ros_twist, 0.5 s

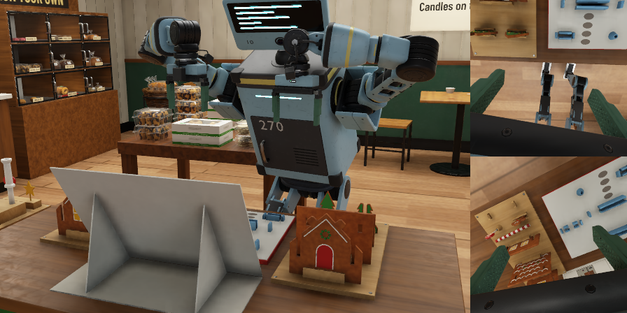R 481 -132 318, 0 0 -100, 0 100 0, 110. L 395 176 289, 0 0 -100, 0 -100 0, 110. Base. Camera 1594 740 515, -82 -52 -24, -53 84 -1

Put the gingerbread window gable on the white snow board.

right_twist: {linear: {x: 0.000, y: 0.000, z: 0.000}, angular: {x: 0.00, y: 0.00, z: 0.00}}
right_gripper: {position: 0.110}
left_twist: {linear: {x: 0.000, y: 0.000, z: 0.000}, angular: {x: 0.00, y: 0.00, z: 0.00}}
left_gripper: {position: 0.110}
cmd_vel: {linear: {x: 0.177, y: -0.087}, angular: {z: 0.378}}
